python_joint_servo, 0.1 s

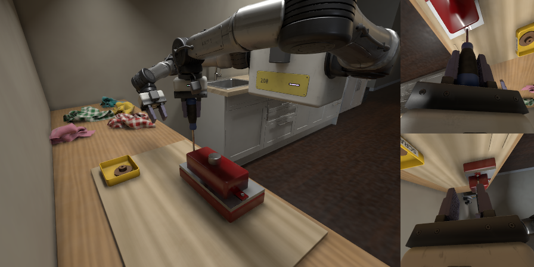R joints 69 71 -78 113 115 -59 -57, 451 -269 175, 2 66 -75, -100 3 0, 34. L joints 103 8 -100 101 101 -80 -35, 427 -70 238, 0 0 -100, 80 -60 0, 29. Torso joints 385. Base. Camera 761 436 427, -53 -75 -40, -80 59 -3
right.servo_j([1.202, 1.232, -1.354, 1.970, 2.004, -1.032, -0.995])
right.gripper.move(0.034)
left.servo_j([1.800, 0.132, -1.740, 1.771, 1.769, -1.390, -0.618])
left.gripper.move(0.029)
torso.move(0.385)
base.move(0.000, 0.000, 0.000)

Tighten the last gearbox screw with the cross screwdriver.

left.servo_j([1.834, 0.126, -1.775, 1.775, 1.795, -1.354, -0.073])
left.gripper.move(0.000)
